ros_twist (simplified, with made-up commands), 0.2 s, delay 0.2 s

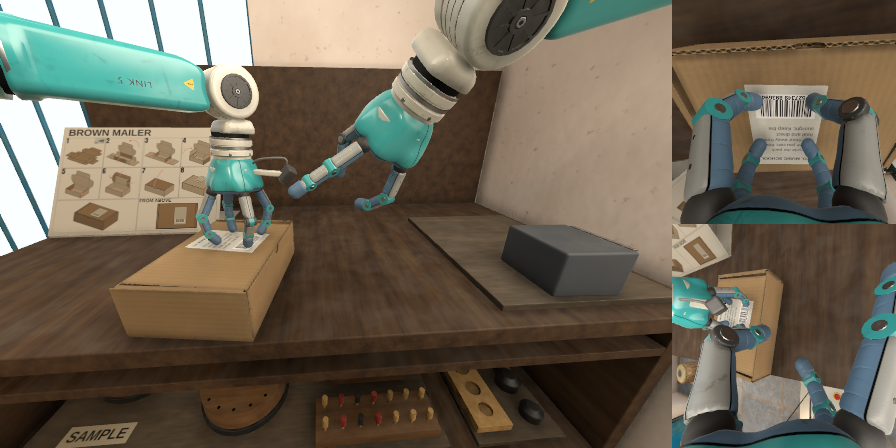R 498 -55 181, 52 41 -74, -58 -46 -67, 40, tips 0 -26 123, 96 0 109, 0 27 123, -96 0 109. L 566 127 89, 0 6 -100, -82 -57 -4, 60, tips 0 37 123, 36 0 123, 0 -37 124, -37 0 124. Base. Head -5 21. Camera 170 -8 249, 93 -7 -35, -8 -100 0

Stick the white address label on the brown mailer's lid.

right_twist: {linear: {x: 0.000, y: 0.000, z: 0.000}, angular: {x: 0.00, y: 0.00, z: 0.00}}
right_gripper: {position: 0.040}
right_thumb: {thumb_x: 0.000, thumb_y: 0.000, thumb_z: 0.000}
right_index: {index_x: 0.000, index_y: 0.000, index_z: 0.000}
right_middle: {middle_x: 0.000, middle_y: 0.000, middle_z: 0.000}
right_ring: {ring_x: 0.000, ring_y: 0.000, ring_z: 0.000}
left_twist: {linear: {x: 0.001, y: -0.002, z: -0.011}, angular: {x: 0.00, y: 0.00, z: 0.00}}
left_gripper: {position: 0.060}
left_thumb: {thumb_x: 0.000, thumb_y: 0.000, thumb_z: 0.000}
left_index: {index_x: 0.000, index_y: 0.000, index_z: 0.000}
left_middle: {middle_x: 0.000, middle_y: 0.000, middle_z: 0.000}
left_ring: {ring_x: 0.000, ring_y: 0.000, ring_z: 0.000}
cmd_vel: {linear: {x: 0.000, y: 0.000}, angular: {z: 0.00}}
head: {pan: 0.00, tilt: 0.00}
